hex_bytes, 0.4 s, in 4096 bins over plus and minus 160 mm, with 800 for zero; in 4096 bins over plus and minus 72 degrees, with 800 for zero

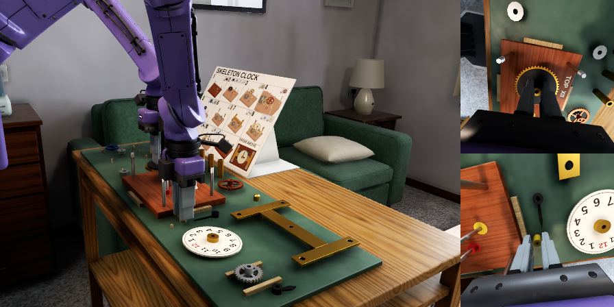R -86 351 723, 0 100 0, 53 0 -85, 19. L -162 300 911, 0 100 0, 84 0 54, 15. Base. Camera 1179, 1 30 95, 100 -3 0

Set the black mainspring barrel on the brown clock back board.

800800800800800800CC87FD804881800800800FF0800800800
